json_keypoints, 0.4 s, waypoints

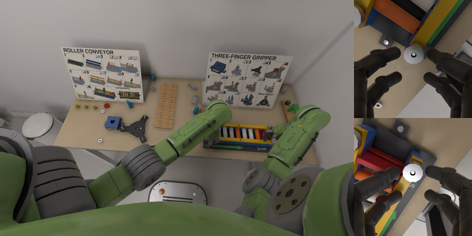R 382 -442 77, 0 0 -100, -87 -50 0, 31, tips 18 -23 146, 18 23 146, -18 23 146, -18 -23 146. L 380 -121 76, 0 0 -100, -85 -53 0, 31, tips 18 24 146, 18 -23 147, -18 -23 146, -18 23 147. Base. Camera 97 3 797, 47 4 -88, 8 -100 0
{"right": {"points": [382.0, -441.9, 196.8, 403.8, -428.9, 76.8, 359.9, -454.3, 76.8], "thumb": [18.1, -23.3, 146.2], "index": [18.4, 23.3, 146.4], "middle": [-18.4, 23.3, 146.3], "ring": [-18.4, -23.3, 146.4]}, "left": {"points": [379.3, -121.5, 196.3, 358.0, -135.2, 76.2, 401.5, -107.8, 76.4], "thumb": [18.3, 24.0, 146.3], "index": [18.4, -23.4, 146.9], "middle": [-18.4, -22.8, 146.0], "ring": [-18.4, 23.0, 146.6]}, "base": [0.0, 0.0, 0.000]}

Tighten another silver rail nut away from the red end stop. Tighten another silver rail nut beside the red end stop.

{"right": {"points": [382.6, -441.3, 197.0, 399.8, -431.7, 76.9, 365.0, -451.9, 77.0], "thumb": [18.1, -16.8, 146.2], "index": [18.4, 16.3, 146.4], "middle": [-18.4, 16.8, 146.3], "ring": [-18.4, -16.3, 146.4]}, "left": {"points": [379.3, -121.1, 196.5, 362.1, -131.8, 76.4, 397.4, -110.3, 76.6], "thumb": [18.3, 17.5, 146.3], "index": [18.4, -17.9, 145.9], "middle": [-18.4, -16.8, 146.0], "ring": [-18.4, 16.0, 146.6]}, "base": [0.2, 0.1, 0.001]}
